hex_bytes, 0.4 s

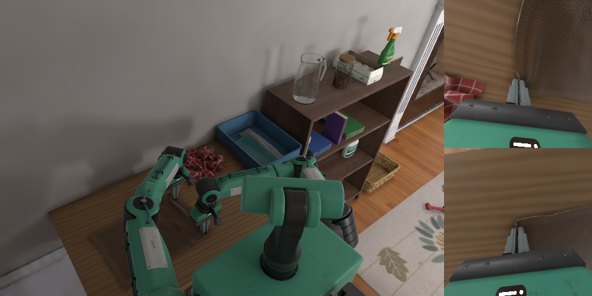R -24 1142 832, -5 100 -2, -78 -5 -63, 3. L -150 1138 994, -4 100 -2, -79 -4 -62, 3. Base. Camera 1158, 3 66 75, 100 -4 0

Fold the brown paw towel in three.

7EF86F73281A806802F217FB86472D800800800FFF800800800
